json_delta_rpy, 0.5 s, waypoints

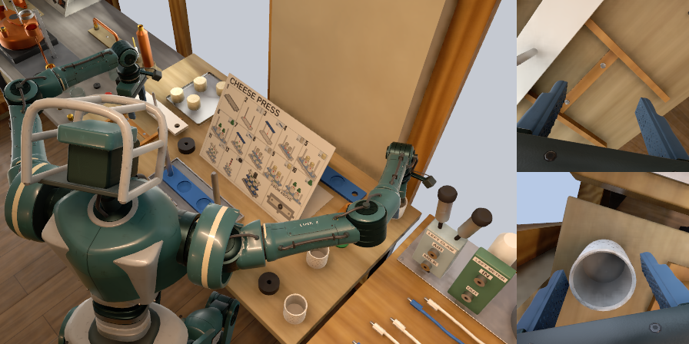R 463 -609 50, -1 -17 -98, -100 0 1, 76. L 553 245 132, -2 1 -100, -100 -1 2, 73. Base. Camera -423 -437 1213, 60 17 -78, 27 -96 0

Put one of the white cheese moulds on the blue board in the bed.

{"right": {"position": {"x": 0.1, "y": 0.0, "z": 0.5}, "grip": 0.43}, "base": {"forward": 0.0, "left": -0.1, "turn_left": 0.0}}
